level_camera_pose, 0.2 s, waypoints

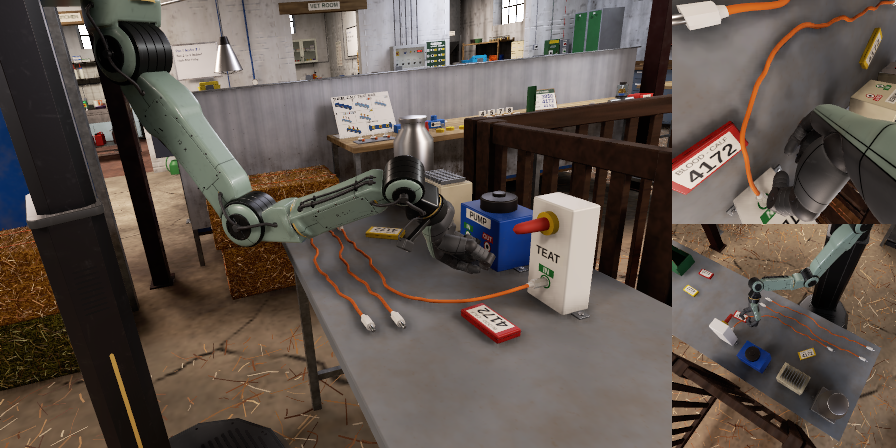R 262 406 783, 81 53 -23, -13 56 82, 16, tips 22 32 129, 23 81 131, 7 53 90, -13 48 80. Base. Camera 482, -3 34 94, 100 9 0
R565602446581553477487556582016t500500500i500500500m500500500r500500500 B500500500

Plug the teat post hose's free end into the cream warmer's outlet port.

R560601453578558477494544590016
